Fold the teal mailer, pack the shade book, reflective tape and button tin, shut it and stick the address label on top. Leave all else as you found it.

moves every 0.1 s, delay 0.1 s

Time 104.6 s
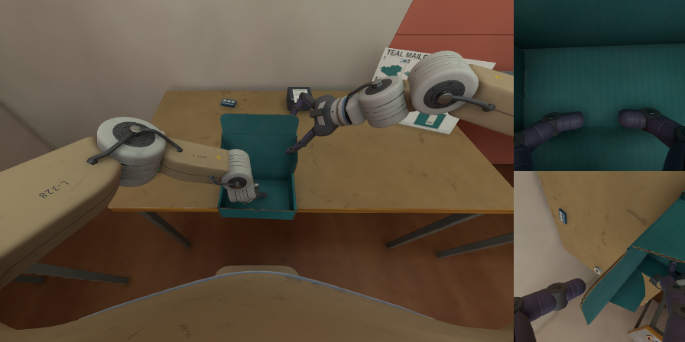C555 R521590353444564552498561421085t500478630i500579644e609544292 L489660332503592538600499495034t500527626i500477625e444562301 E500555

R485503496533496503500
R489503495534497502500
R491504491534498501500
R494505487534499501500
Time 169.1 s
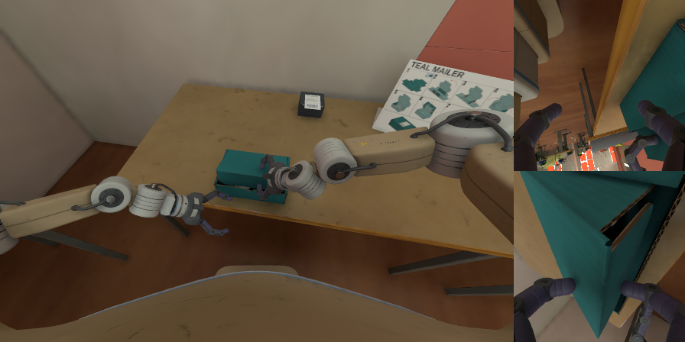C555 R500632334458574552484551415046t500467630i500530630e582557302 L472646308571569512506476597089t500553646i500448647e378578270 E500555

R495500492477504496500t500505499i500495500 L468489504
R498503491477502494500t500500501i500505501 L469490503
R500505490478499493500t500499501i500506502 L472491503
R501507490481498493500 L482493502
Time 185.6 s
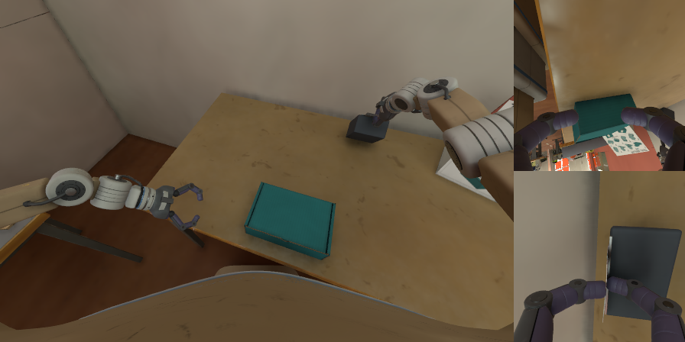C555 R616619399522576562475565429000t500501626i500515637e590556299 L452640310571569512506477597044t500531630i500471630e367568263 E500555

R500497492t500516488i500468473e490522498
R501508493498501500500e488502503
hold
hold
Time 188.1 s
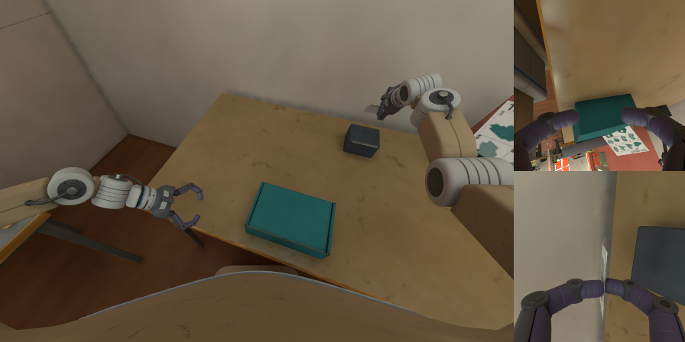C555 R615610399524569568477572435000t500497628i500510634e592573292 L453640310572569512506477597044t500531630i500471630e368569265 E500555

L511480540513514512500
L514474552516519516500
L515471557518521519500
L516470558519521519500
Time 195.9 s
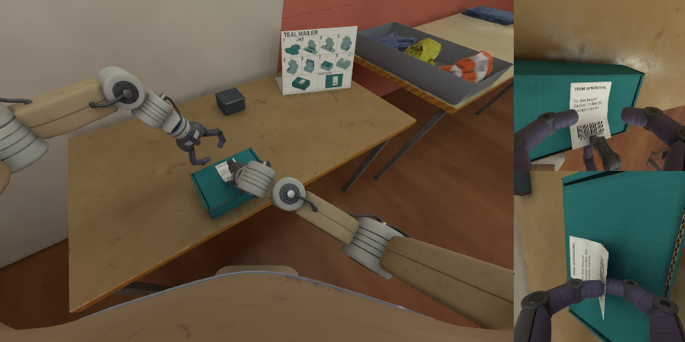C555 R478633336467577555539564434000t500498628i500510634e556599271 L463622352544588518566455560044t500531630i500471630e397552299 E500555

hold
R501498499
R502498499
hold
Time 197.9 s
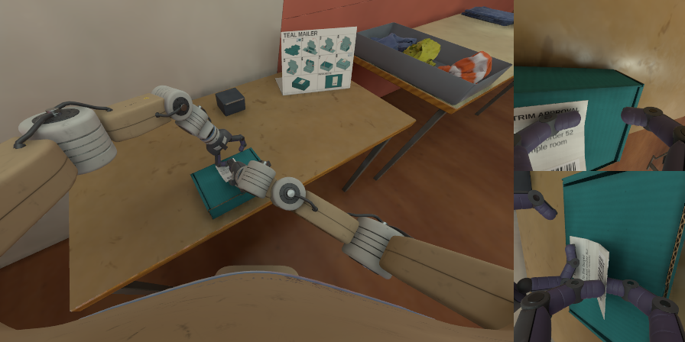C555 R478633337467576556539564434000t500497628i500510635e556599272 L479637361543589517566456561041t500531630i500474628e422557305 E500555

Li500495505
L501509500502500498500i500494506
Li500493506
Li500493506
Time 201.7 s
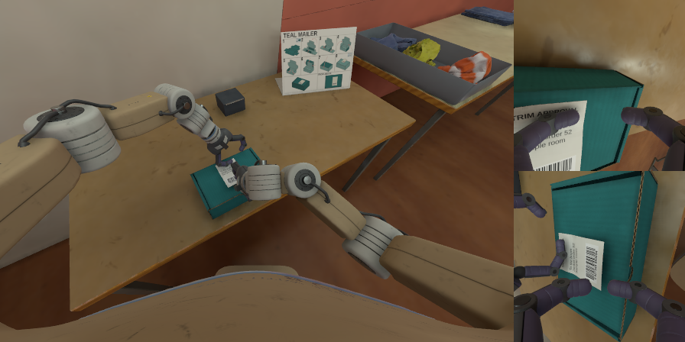C555 R484629328470581550542558430016t500484630i500516631e556599272 L479637361542589517566458562043t500531630i500471631e424557305 E500555

hold
Li500484506
hold
Re501498505
Re501493512
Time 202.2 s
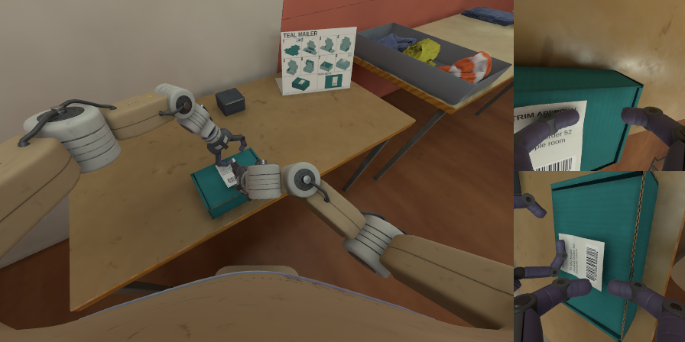C555 R484629328470581550542558430016t500484630i500516631e556599272 L479637361542589517566457562043t500531630i500471631e424557305 E500555

Re501488518
R500499500500500500500e501485522
Re502481525
Re502477526 Li500484506
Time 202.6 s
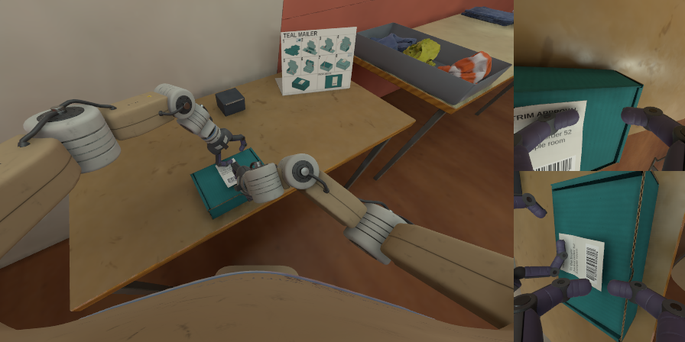C555 R484629328470581551542559431016t500484630i500516631e557595279 L479637361542589517566457562043t500531630i500471631e424557305 E500555

R500499499e503473527 Li500483506
R507498502499500501500t500490501i500509500e512472527 L500508498
R524494510497500505500t500483501i500517501e532481519 L500501498
R539490516496500509500t500485501e551492509 L502495495
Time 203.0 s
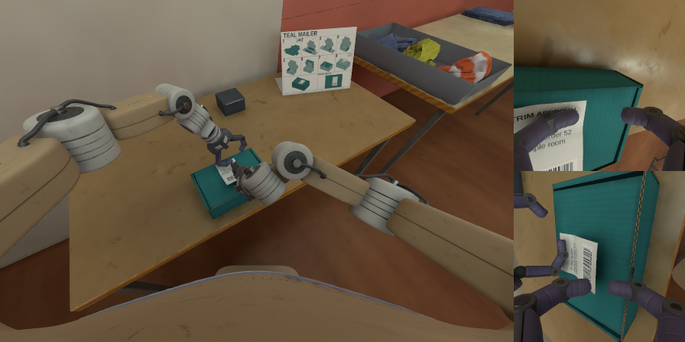C555 R483629328470580551541559431016t500483630i500516631e560585289 L479637361542589517566457562043t500531630i500471631e424557305 E500555

R549488520495500511500e562497499 L506493487i500485504
R551487520496500512500 L510495480
R554486521496500512500 L511499478i500493500
R552487521496500512500 L509504482i500499499
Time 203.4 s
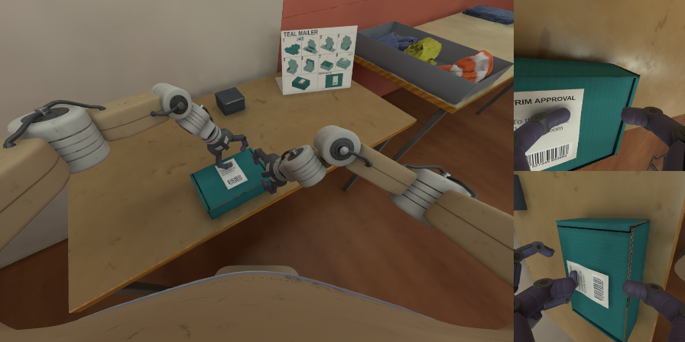C555 R502625335459578547532560427049t500467631i500532632e582582289 L481634357543589518566456561055t500531630i500460635e418557303 E500555

R546488520497500511500 L505510489i500502499
R536491515498500509500 L502512494i500503499
R519495508 L501510497i500501501
Li500501502
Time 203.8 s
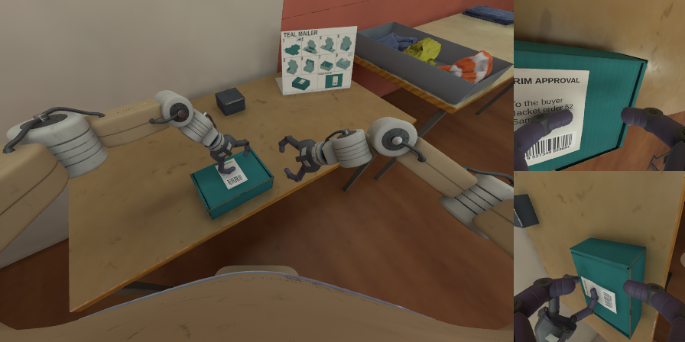C555 R520621343448573544523561425049t500467631i500533632e601579283 L483636353543589518566456561049t500531630i500465631e416559303 E500555

hold
L503504497i500501503
L505496494i500502503
L509492487i500502503
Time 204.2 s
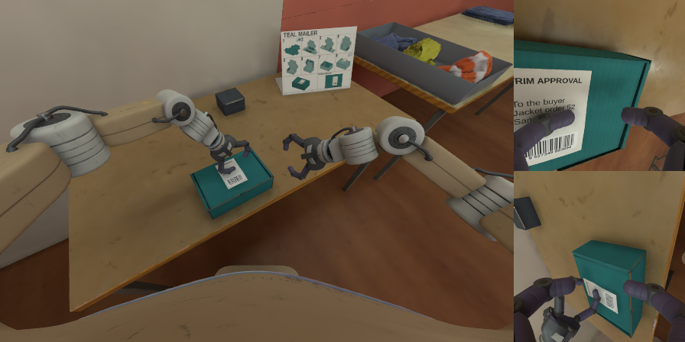C555 R522620345447573543522561424049t500467631i500533632e602579283 L483636353542589517566457561048t500531630i500467630e418559303 E500555

L513494478i500503501
L513500475i500502498
L508508484
L502511494
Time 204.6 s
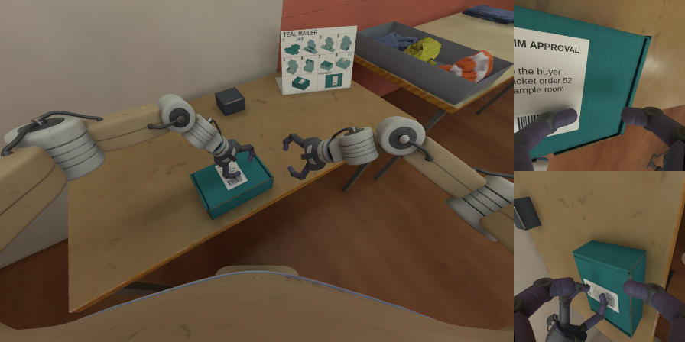C555 R522620344447573543522562424049t500467631i500533632e602579282 L488635346543588518565455561045t500531630i500469633e414561302 E500555

L499507499
hold
hold
hold
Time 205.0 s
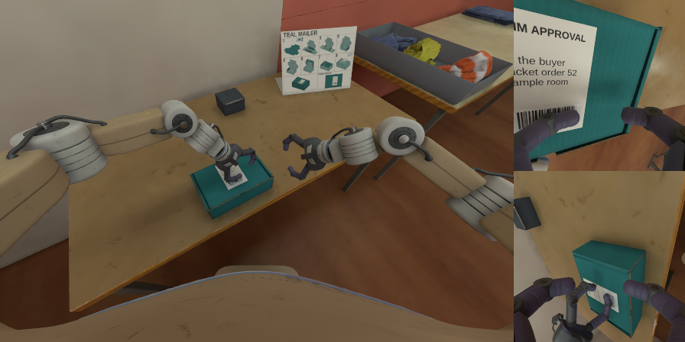C555 R522620344447573543522561424049t500467631i500533632e602579283 L488637345543589518566456561042t500531630i500472629e415562302 E500555

Li500497502
hold
Li500496503
hold
Li500496503
Li500496503
R499499498
R498499498 Li500496503
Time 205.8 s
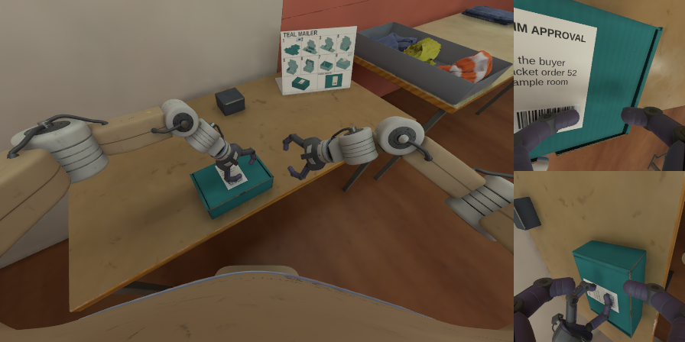C555 R522620345447573543522561424049t500467631i500533632e602579283 L488637345542589517566457562043t500531630i500471630e415562302 E500555

hold
Li500495502
Li500495502
L500504499
L499497499
L497487498
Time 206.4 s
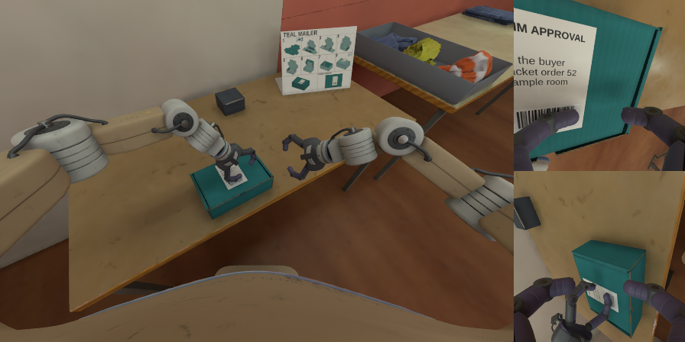C555 R521620344447573543522561424049t500467631i500533632e602579283 L488637345542589517566457562044t500531630i500471631e415562302 E500555

L494478495
L490473490i500501499
L482474481i500503498
L473476473
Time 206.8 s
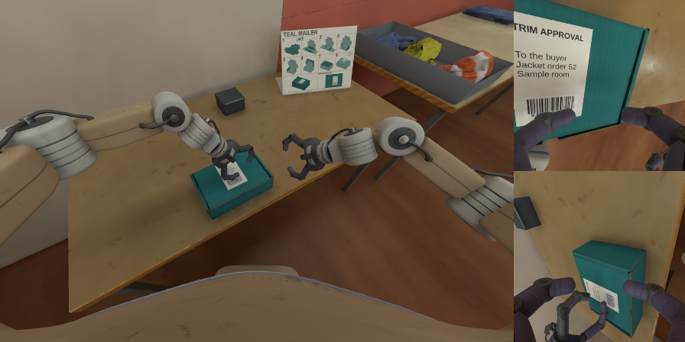C555 R521620344447573543522561424049t500467631i500533632e602579282 L486630343543588519565455561047t500531630i500467633e410559301 E500555

L468478469
L466478467
R500499499 L467478467
L467478467
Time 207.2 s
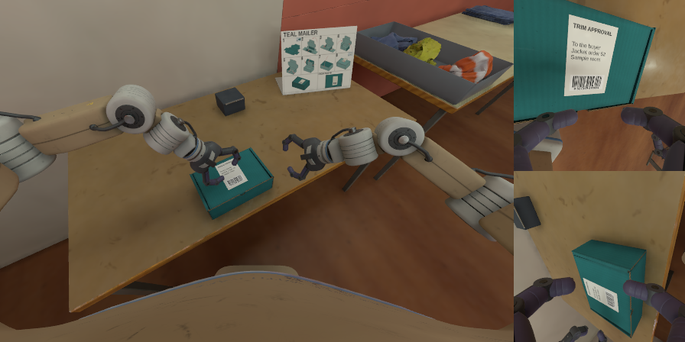C555 R521620344447573543522561424049t500467631i500533632e602579282 L474621331544588519565454561045t500531630i500470631e395556296 E500555

L470480470
L475483475
L485489484
L494494493
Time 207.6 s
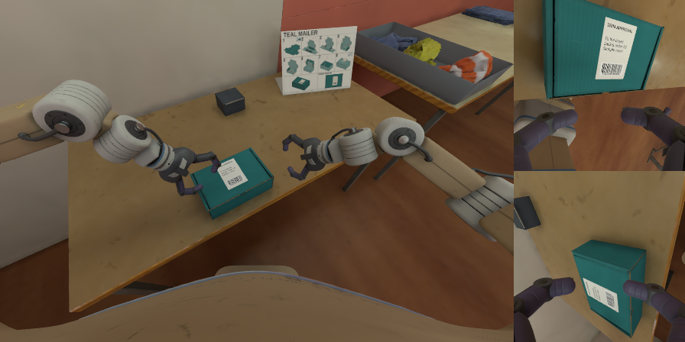C555 R522620344447573543522561424049t500467631i500533632e603579282 L462613320544588520565454561045t500531630i500470631e382552289 E500555

hold
hold
hold
L500499498
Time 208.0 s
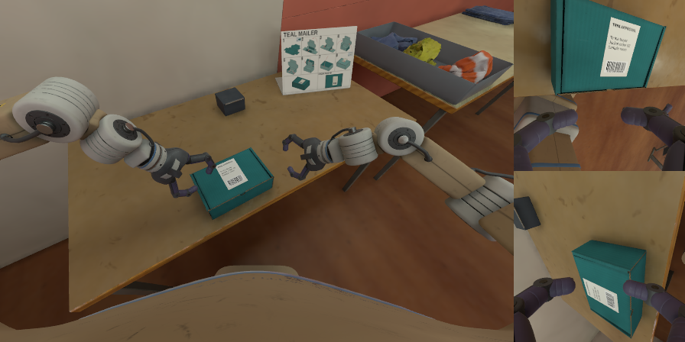C555 R522621344447573543522561424049t500467631i500533632e602579282 L460612318544588519565455561045t500531630i500470631e380551288 E500555

hold
hold
hold
hold
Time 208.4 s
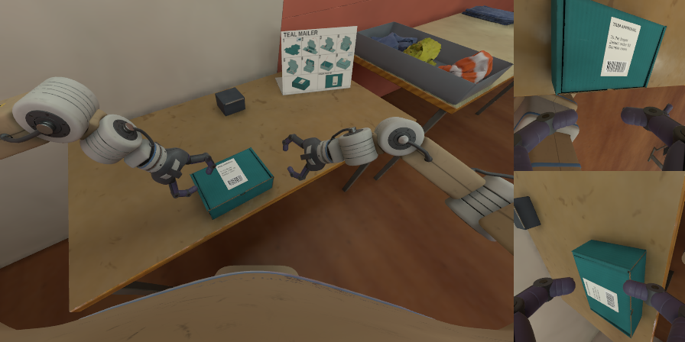C555 R522620344447573543522561424049t500467631i500533632e602579282 L460612318544588518565455561045t500531630i500470631e380551288 E500555

hold
hold
hold
hold
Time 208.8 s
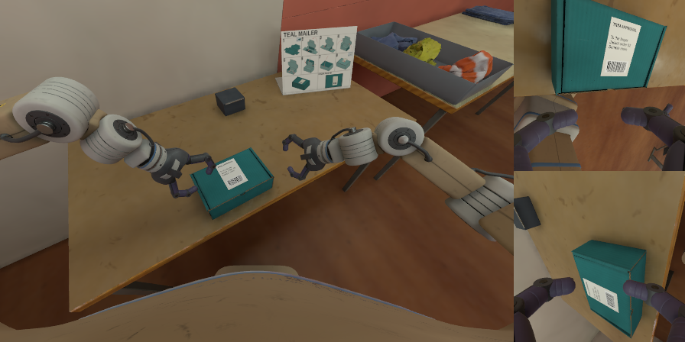C555 R522621344447573543522561424049t500467631i500533632e602579282 L460612318544588518565455561045t500531630i500470631e380551288 E500555

done
